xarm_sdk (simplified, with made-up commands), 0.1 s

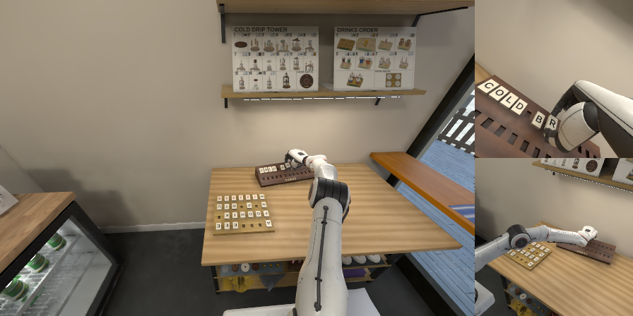R 929 -274 111, 42 8 -90, 89 15 43, 18, tips 22 41 176, 21 95 178, 9 64 89, -14 61 79, -31 59 72. Base. Camera 31 149 805, 82 -6 -57, -7 -100 0
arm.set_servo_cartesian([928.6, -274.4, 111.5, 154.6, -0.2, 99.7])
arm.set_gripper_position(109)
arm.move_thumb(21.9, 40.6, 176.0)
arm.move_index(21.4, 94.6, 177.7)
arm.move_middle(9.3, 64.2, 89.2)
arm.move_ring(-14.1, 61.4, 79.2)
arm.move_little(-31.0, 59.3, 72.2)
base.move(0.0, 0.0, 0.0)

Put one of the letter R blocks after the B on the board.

arm.set_servo_cartesian([928.8, -273.5, 111.0, 154.6, -0.2, 99.6])
arm.set_gripper_position(13)
arm.move_thumb(22.7, 51.9, 173.2)
arm.move_index(22.9, 83.1, 175.0)
arm.move_middle(9.3, 64.2, 89.1)
arm.move_ring(-14.3, 61.7, 78.6)
arm.move_little(-30.4, 59.2, 72.4)
base.move(0.1, 0.0, 0.0)
